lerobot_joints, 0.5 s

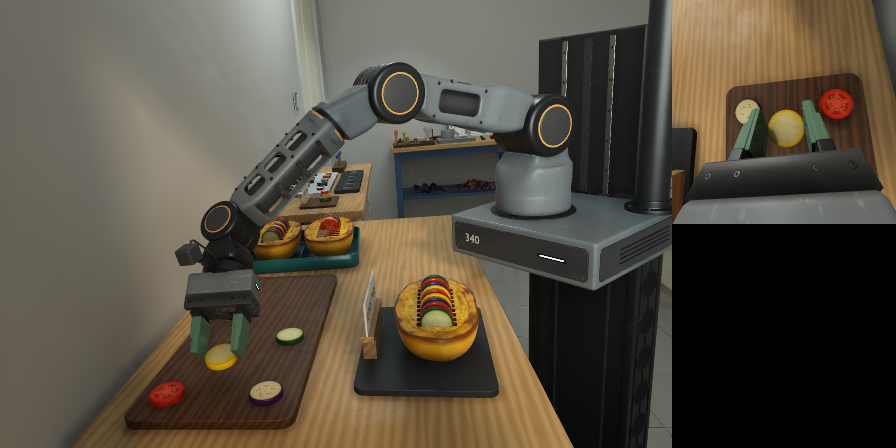R joints 13 67 61 63 49 72, 719 -26 924, 45 58 -68, 79 -61 0, 44. Torso joints 578. Base. Camera 902 586 1253, -52 -81 -27, -82 56 -10
{"j1.pos": 13.3, "j2.pos": 67.4, "j3.pos": 60.6, "j4.pos": 62.8, "j5.pos": 49.0, "j6.pos": 72.1, "grip.pos": 47, "t1.pos": 578.1, "forward.pos": 0.0, "left.pos": 0.0, "turn_left.pos": 0.0}

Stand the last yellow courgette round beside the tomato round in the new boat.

{"j1.pos": 20.9, "j2.pos": 47.4, "j3.pos": 84.1, "j4.pos": 38.6, "j5.pos": 46.7, "j6.pos": 80.7, "grip.pos": 45, "t1.pos": 578.1, "forward.pos": 0.2, "left.pos": 0.0, "turn_left.pos": 0.0}
